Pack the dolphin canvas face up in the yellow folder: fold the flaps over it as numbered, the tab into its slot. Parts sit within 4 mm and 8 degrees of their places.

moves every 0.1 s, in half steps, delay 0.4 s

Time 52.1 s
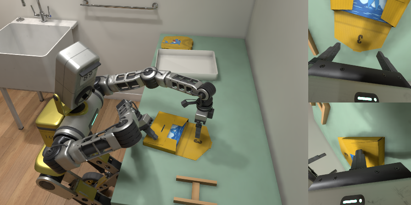C542 R503736451567570474435572525000e477669400 L555720452501600499536500593110e497678493

hold
hold
hold
hold
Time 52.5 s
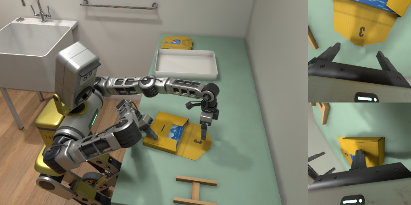C542 R503736451567570474435572525000e477669400 L560720450505600498536500593110e494682481

R497514500 L510512498497500494500
L516524498495502487500
L516530498494500486500
R499514501 L514530494494500486500
R499516501 L522546491494500483500
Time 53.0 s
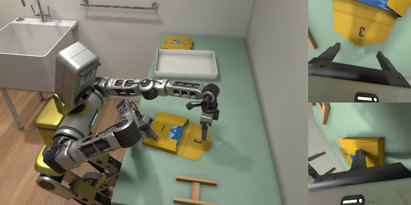C542 R503736451567570474435572525000e477669400 L561721449506600498535500594110e495682483

L532564489492500482500
R497518500 L527574492
L511574497500500500500
L501554499
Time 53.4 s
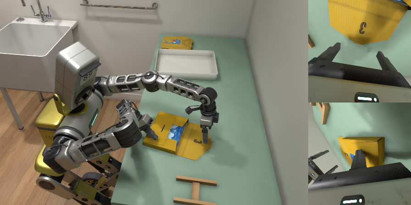C542 R503737451567569474435572525000e477669400 L564727448516598494536500593110e498682496

L497532500500502503500
L493512504
L487504505
L489504506
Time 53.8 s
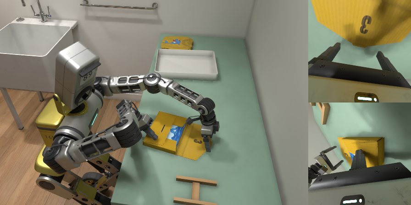C542 R503737451567569474436572525000e477669400 L568742447522597492536500593110e500689497

L494502503
hold
hold
L496494502
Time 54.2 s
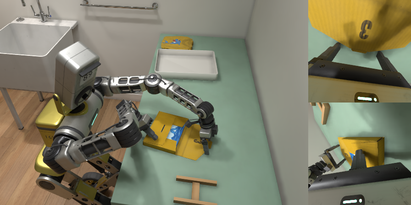C542 R503737451567569474436572525000e477669400 L567744448522597491536500593110e500689500

L496486502
L494470503503500506500
L492456503505500510500
L486448506505502515500
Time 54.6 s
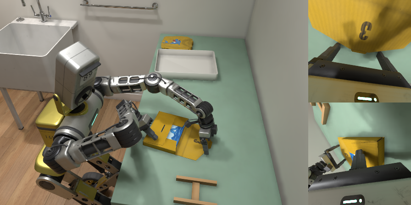C542 R503737451567569474436572525000e477669400 L566744448522597492536500593110e500689500

L480446506506502520500
L472446509506500520500
L465444514508500518500
L457448517506500517500
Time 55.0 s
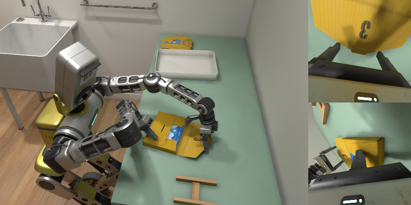C542 R503737451567569474436572525000e477669400 L565735448516598494536500593110e499686496

L452456518505500513500
L468474514
hold
hold
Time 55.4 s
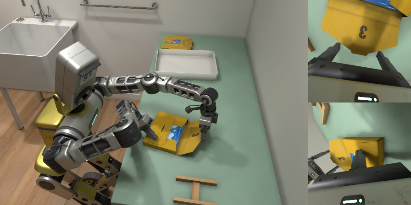C542 R503737451567569474436572525000e477669400 L558723451503600499536500593110e497681491

hold
L500502500501500501460
L500502500501500501460
L500502500501502501460
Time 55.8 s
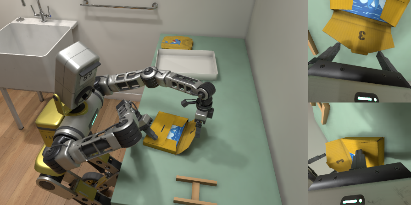C542 R503737451567569474436572525000e477669400 L554720453501600499536500593110e497678496

L501502499500502500471
L503502500500500500500
hold
L500502500
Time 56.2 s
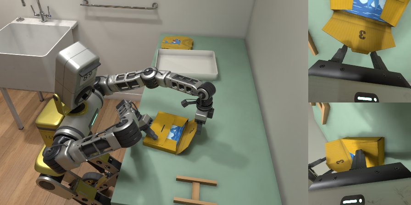C542 R503737451567569474436572525000e477669400 L554720453500600500536500593053e497678495

hold
L510506498496500493500
L525514491491500478500
L535520489488500466500
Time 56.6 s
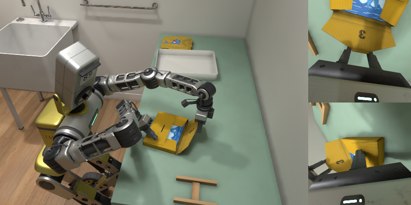C542 R503737451567569474436572525000e477669400 L554720453500600500536500593047e497678495

L536524488485500464500
L535524489485500464500
L532526489485500464500
L531528491486500462500
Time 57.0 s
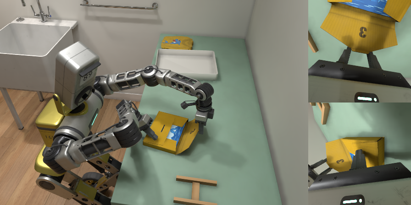C542 R503737451567569474436572525000e477669400 L558722451515599495536500593047e498678502

L528528491486500462500
L527528492485500464500e496504537
L524530492486500465500e497506530
L522530494488502464500
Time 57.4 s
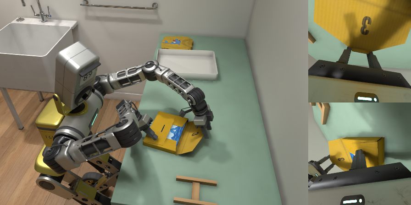C542 R503737451567569474436572525000e477669400 L565727448541590485536500593047e498679514

L518530495486502462500
L513524495488502472500
L506512497495502487500
hold
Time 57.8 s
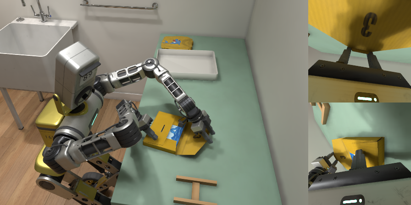C542 R503737451567569474436572525000e477669400 L569734447564573476535500594047e497681520

hold
L503506500505502515513
L501508501512500531500
L500506500515500536500
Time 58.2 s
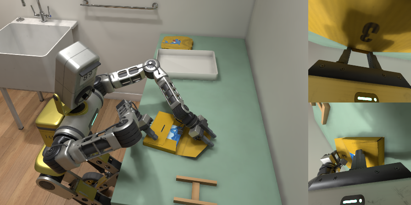C542 R503737451567569474436572525000e477669400 L571737446573563473535500594047e498684523

L497506500514502538500
L496508502512500536500
L496508502512500536500
L494506500514500538500
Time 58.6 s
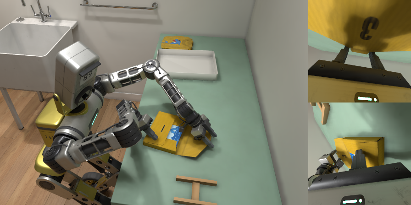C542 R503737451567569474436572525000e477669400 L571737446560577478535499594060e498682517

L492502503514500538500
L486488506514500535500
L480470509512500534500
L465448514508500524500
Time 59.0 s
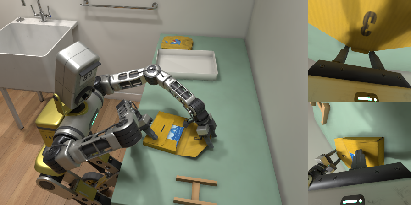C542 R503737451567569474436572525000e477669400 L570738447536592486536500593060e500685506

L450430519
L431426526
L422434531
L412454535
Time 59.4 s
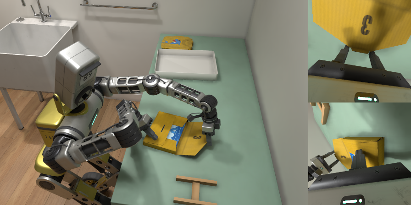C542 R503737451567569474435572525000e477669400 L565731448515599494536501593060e498684492

L405474540
L406506538e473480593
L418538532e478494576
L437558523
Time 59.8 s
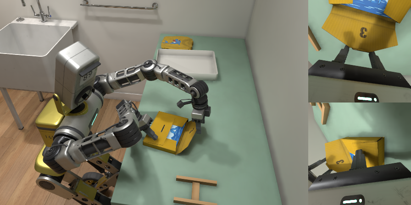C542 R503737451567569474436572525000e477669400 L549717454514599494536500593060e496673512

L458568515
L482562508
L497554503
L510544498
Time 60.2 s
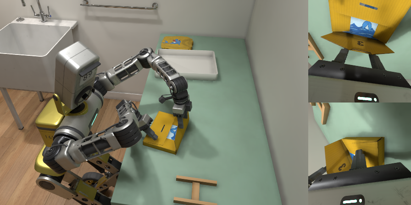C542 R503737451567569474436572525000e477669400 L531722461515599494536500593060e491671529

L518532495
L517520494
hold
hold
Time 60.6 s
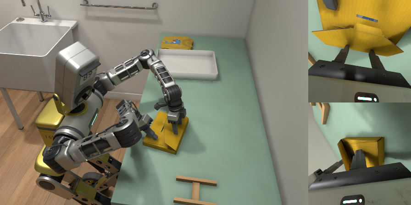C542 R503737451567569474436572525000e477669400 L529733462514599494536500593060e492675531

hold
L513506495
L521508492
L524508492
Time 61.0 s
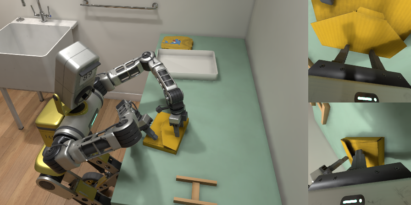C542 R503737451567569474436572525000e477669400 L531735461514599495536500593060e493677530

L520510494
L514508497
hold
hold
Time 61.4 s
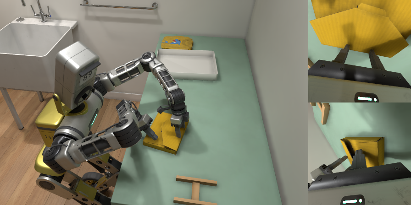C542 R503737451567569474436572525000e477669400 L533736460514599495536500593060e494677528

hold
L506508500
hold
L503510500
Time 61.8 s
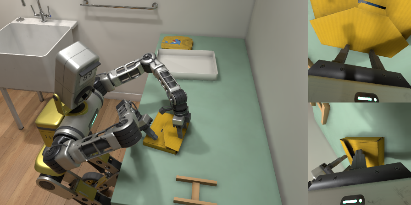C542 R503737451567569474436572525000e477669400 L535736460514599495536500593060e495678527

hold
L501506501
L499506501
L497504503
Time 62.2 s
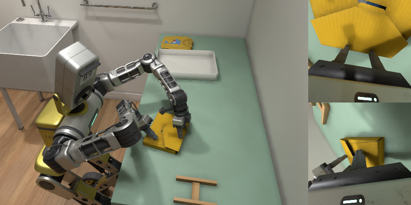C542 R503737451567569474436572525000e477669400 L535737460514599494536500593060e495678527

L496504502
L494504503
L493504504
L490506505
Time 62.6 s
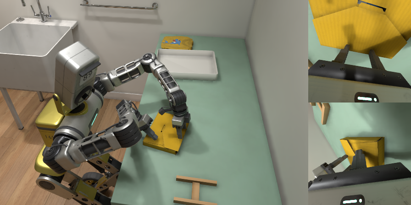C542 R503737451567569474436572525000e477669400 L534737460514599494536500593060e494678528

L489506506
hold
hold
L499508501
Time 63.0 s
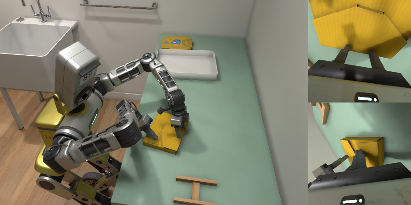C542 R503737451567569474436572525000e477669400 L532737461515599494536500593060e494678529

hold
hold
hold
L503508500
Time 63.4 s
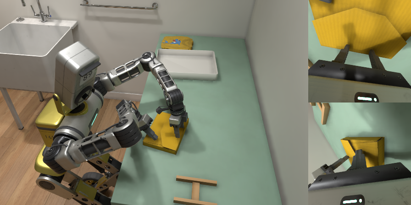C542 R503737451567569474436572525000e477669400 L531736461515599494536500593060e494677530

L507510498
L508510497
L508510497
L510508498
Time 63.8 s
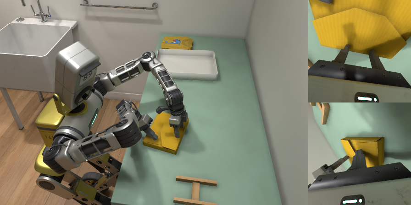C542 R503737451567569474436572525000e477669400 L531736461514599494536500593060e494677530

L511508497
hold
L510510498
hold
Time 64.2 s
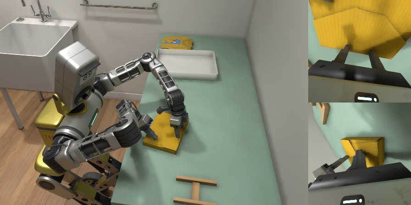C542 R503737451568569474436572525000e477669400 L532737461513599495536500593060e494678529

hold
R499498499 L510494498
R498474496 L510474498e494484497
R491444478 L510446507e490474502
R483424459 L512428519e488472507
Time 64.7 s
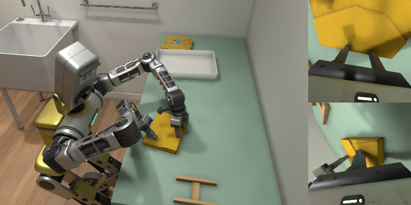C542 R503737451568569474436572525000e477669400 L532737461513599495536500593060e494678528

R482434452 L522434535e486478515
R486456457 L530446547
R492478473 L528458546
L521468536
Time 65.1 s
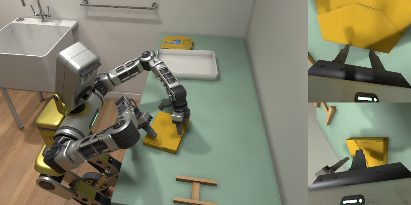C542 R501726446566571474434571525000e474664393 L534727462514599494536500593060e492674529

R499500499 L512484519
L504496507
hold
hold
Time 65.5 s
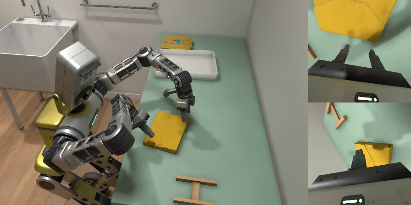C542 R499720440566571475434570525000e471661386 L540717472514599494536501593060e490671533

hold
hold
hold
L499502499
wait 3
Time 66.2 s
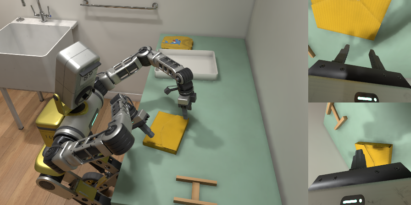C542 R498720440566571474434570525000e471660386 L540717472514599494536500593060e490671533

R497480492500500500540 L505480510500500500540
R494458483500500500540 L506458520500500500540
R492450479500500500540 L506448522500500500540
R492456479500500500540 L508456521500500500515
R494466483500500500540e477480478 L508466515
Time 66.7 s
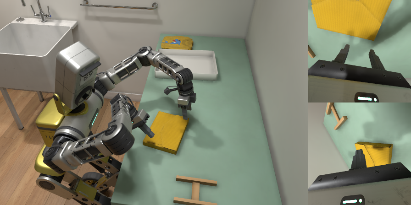C542 R498720440565571474434570525000e470660385 L540717472514599494536500593060e490671533

R497478489500500500540e477478487 L505478510
R500490494500500500540 L502490504
R500498497500500500540
R500500500500500500532
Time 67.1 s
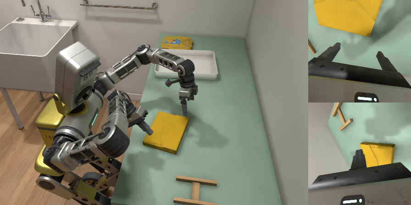C542 R497710436566571475434570525024e466656379 L542706477514599494536501593110e488668533

hold
hold
hold
hold
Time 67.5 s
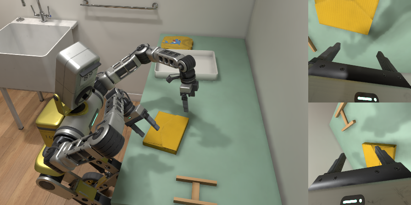C542 R496708435566571475434570525103e464654378 L542704478514599494536501593110e488668533

hold
hold
hold
hold
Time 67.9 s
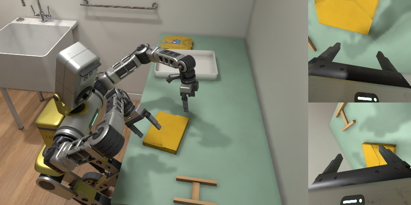C542 R496707435566571475434570525110e464654378 L542704478514599494536500593110e488668533

hold
hold
hold
hold
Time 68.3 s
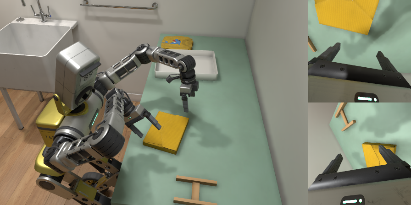C542 R496708435566571475434570525110e464654378 L542704478514599494536500593110e488668533

done
